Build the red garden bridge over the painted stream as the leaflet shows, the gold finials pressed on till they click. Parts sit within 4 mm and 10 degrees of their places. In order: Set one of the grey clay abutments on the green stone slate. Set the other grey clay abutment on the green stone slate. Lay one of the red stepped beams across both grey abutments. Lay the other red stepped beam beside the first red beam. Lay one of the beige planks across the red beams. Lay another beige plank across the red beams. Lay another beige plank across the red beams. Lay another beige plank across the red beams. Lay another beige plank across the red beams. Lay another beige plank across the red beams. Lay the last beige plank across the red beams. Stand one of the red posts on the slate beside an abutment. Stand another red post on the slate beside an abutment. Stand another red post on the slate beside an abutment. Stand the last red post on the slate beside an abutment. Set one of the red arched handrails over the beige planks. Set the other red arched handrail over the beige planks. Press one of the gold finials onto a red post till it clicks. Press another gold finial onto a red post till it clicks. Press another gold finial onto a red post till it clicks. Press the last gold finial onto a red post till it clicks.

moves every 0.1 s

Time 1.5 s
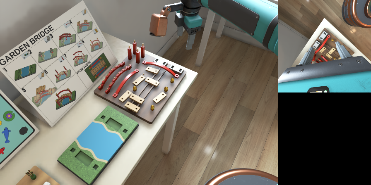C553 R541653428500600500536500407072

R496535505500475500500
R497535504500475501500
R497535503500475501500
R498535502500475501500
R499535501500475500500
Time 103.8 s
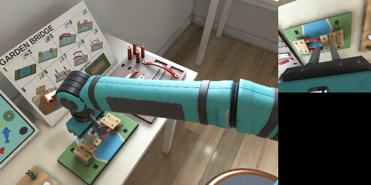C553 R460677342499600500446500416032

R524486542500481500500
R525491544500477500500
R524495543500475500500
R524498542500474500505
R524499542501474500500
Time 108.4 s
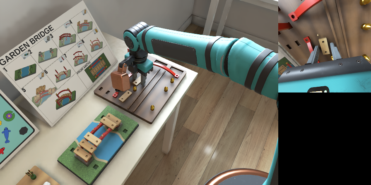C553 R497693414500600501576500435037

hold
hold
hold
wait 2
R500490498
R499482497500502500500
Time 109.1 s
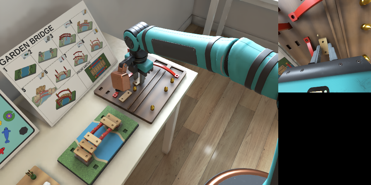C553 R497693414500600501576500435023

R496470490500507500500
R493464483500512500500
R489464475500518500500
R487469470500522500500
R485477466500524500500
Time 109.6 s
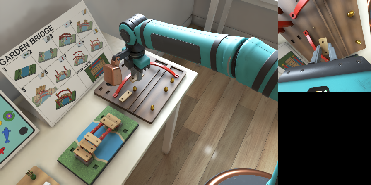C553 R494681408501600501563500422023

R484482464500525500500
R483486463500524500500
R483487462500525501500
R482489462500524501500
R482491462499525501500
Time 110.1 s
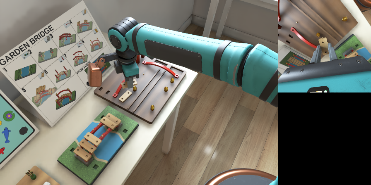C553 R487675393501600501532501405023

R482493461499524500500
R482494461499525500500
R483494461500525500500
R483494461500525501500
R482495461500524501500
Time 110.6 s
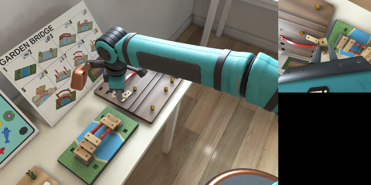C553 R480673377501600500497500400023

R482495461500524501500
R482496461500524500500
R482497461500525500500
R483498462500525500500
R483500462499523501500
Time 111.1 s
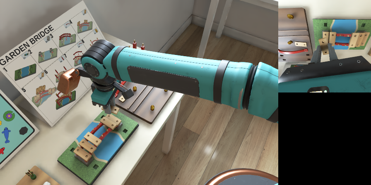C553 R473671362501600500462501407023

R484502464499518501500
R486506468500513501500
R490509478500508500500
R494511487
R498509495
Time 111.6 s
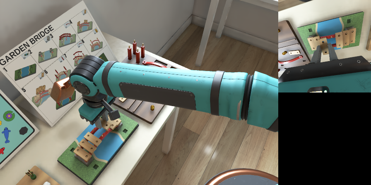C553 R467674350500600500445500416023

R500506498
R501503499
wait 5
R501499500
hold
R501499501
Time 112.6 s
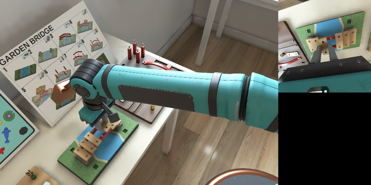C553 R467676350500600500445500416023

hold
hold
hold
R501501500
R501504500
R501507500
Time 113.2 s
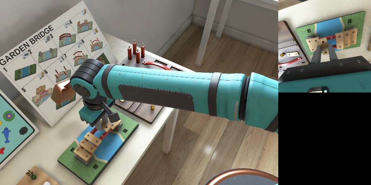C553 R467677350500600500445500416023

R501508500500499500500
R501508500
R501507500
hold
hold
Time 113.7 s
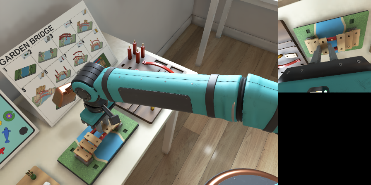C553 R467680350500600500446500416023

hold
hold
R501499499500500500510
R501499499500500500509
hold
hold
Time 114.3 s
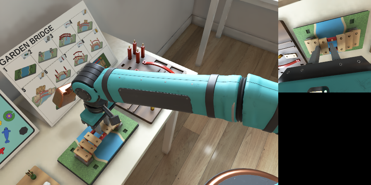C553 R467681350500600500446500416032

R501495501
R501487502
R505481512500501501500
R512478529500502501500
R520483547501503501500
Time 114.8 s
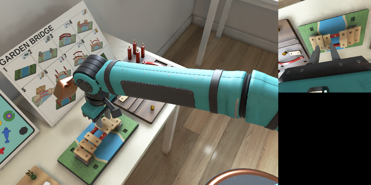C553 R469675355499600500445499417032

R525491559501503500500
R527499564501504500500
R527504564501504500500
R525508560501504500529
R523511554501503500500
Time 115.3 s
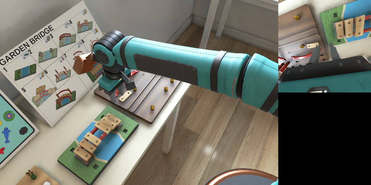C553 R479676381499600500441500420042

R519516545501503500500
R516521536
R511524524501502500500
R507522514
R503517505
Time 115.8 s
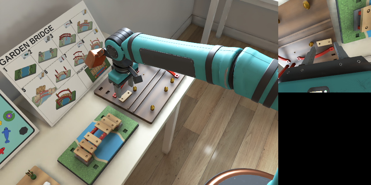C553 R484685393499600501438500421061

R501512501
hold
R501503499
hold
hold
hold
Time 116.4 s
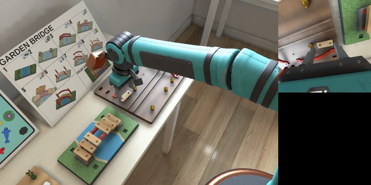C553 R484687393499600501438500421061

hold
hold
R500498499
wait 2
R500501498
R500505498
R500510498
R500513499
R500513499
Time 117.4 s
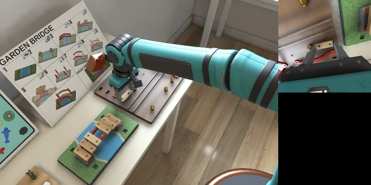C553 R484690393499600501438500421061

R500510499
hold
hold
R501499499
R501499499500500500485
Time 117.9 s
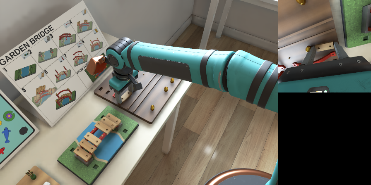C553 R484693393499600501438500421061

hold
hold
hold
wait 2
R500491499
R500483498500499500500
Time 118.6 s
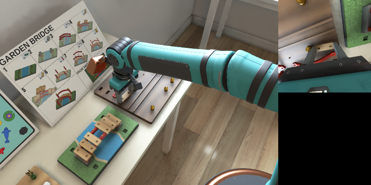C553 R484692393499600501438500421058

R499472495500493500500
R497467490500486500500
R495468486500480500500
R493472483500477500500
R493478480500476500500
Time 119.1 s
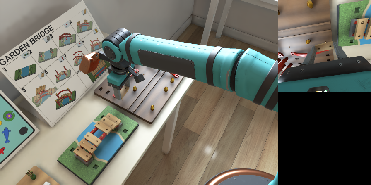C553 R482681389499600501457500410058

R492480479500475500500
R491483477499475500500
R490486475499475500500
R490489474499475499500
R490490474500475500500
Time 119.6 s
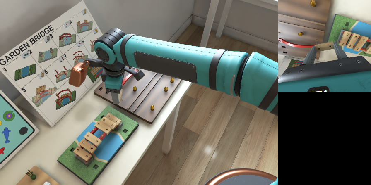C553 R478675379500600500492500400058

R490491474500475500500
R490492474500476500500
R490493473499476500500
R489493473499476500500
R489494472499475500500
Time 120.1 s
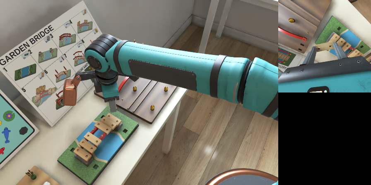C553 R474672369500600500527500404058

R489494473500475500500
R489495473500475500500
R489495473500476500500
R489495473500476500500
R489496473500476500500
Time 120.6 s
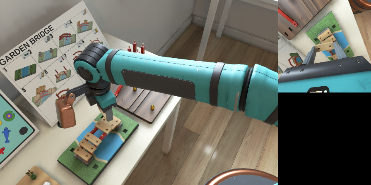C553 R469671358500600500559500419058

R490497473500475500500
R490498473500475499500
R489501472500478499500
R489504472500481500500
R491509478499487500500
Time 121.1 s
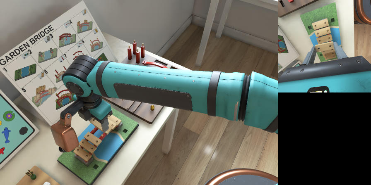C553 R464671347501600501581500442058

R495511486
R498510494
R500508497
hold
R501501499
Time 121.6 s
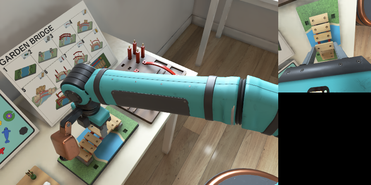C553 R463675344501600500584499445058

hold
hold
hold
hold
R501499501
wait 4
R501501499
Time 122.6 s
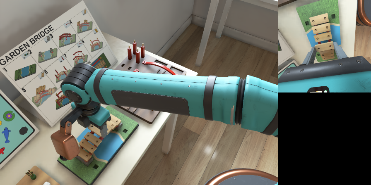C553 R463675344501600500584499445058

R502504499
R501507499
R501508500
R501508500
R501507500
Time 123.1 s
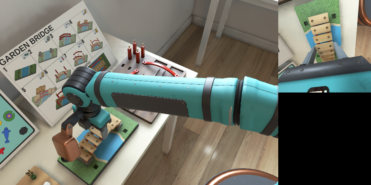C553 R463678344501600500584499445058

hold
hold
hold
hold
R501499500500500500510
R501499500500500500509
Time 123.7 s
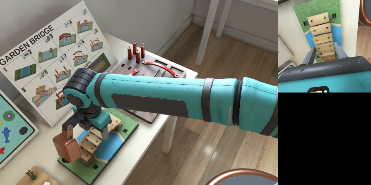C553 R464679344501600500584499445068

hold
hold
R501494500
R501487501
R505478511
R511472528
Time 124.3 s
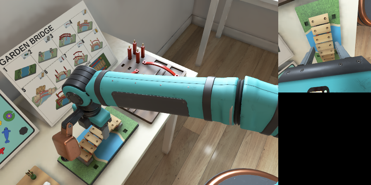C553 R464676345501600500584499445067

R517472546
R521477560
R523484566501499500500
R524489568
R524492569501499501460
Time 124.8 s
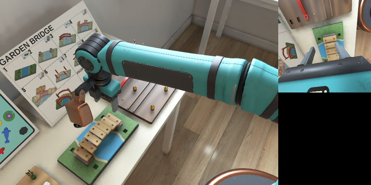C553 R471668368501600500584499446067

R524494569
R525496570
R525497570501499500500
R525497569
R524497569
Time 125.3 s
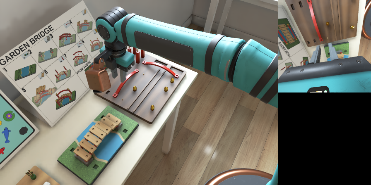C553 R481666396499600500585500447027

R524498569
R524498569501499500500
R523500566
R522501562
R520502557
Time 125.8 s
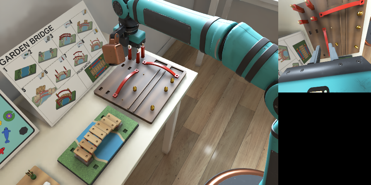C553 R490666424499600500585500448027

R518503550
R516505542501500500500
R513507534
R509509524
R505509514
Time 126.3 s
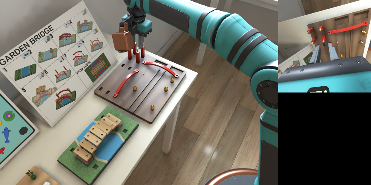C553 R495669442499600500585501448027

R502509505
R501506500
R501503499
hold
hold
